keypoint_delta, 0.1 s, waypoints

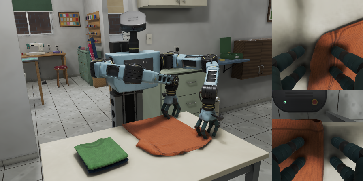R 195 532 1286, 0 100 0, 90 0 43, 40, tips 18 -28 131, 19 29 131, -19 28 131, -19 -28 131. L 337 532 1028, 0 100 0, -89 -1 -45, 40, tips 19 28 131, 19 -28 131, -19 -28 131, -19 28 131. Base. Camera 548, -1 27 96, 100 4 0

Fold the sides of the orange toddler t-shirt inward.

R496502500507500503493500497t500504500i500496500m500496500r500504500 L496500498509500504491500496t500495500i500505500m500505500r500495500 B499500500
